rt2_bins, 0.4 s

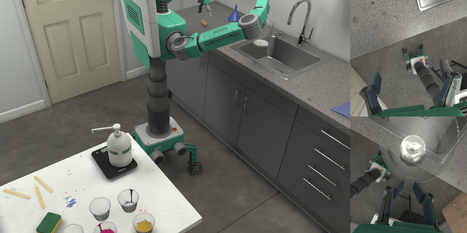R 552 -275 1204, -1 0 -100, 40 -92 0, 23. L 454 171 1137, 0 -12 -99, 1 -99 12, 116. Base. Camera -770 -1710 2040, 36 69 -63, 89 -46 1

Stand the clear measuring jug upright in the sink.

0 128 128 128 128 128 128 255 128 128 128 128 128 128 0 178 144 158
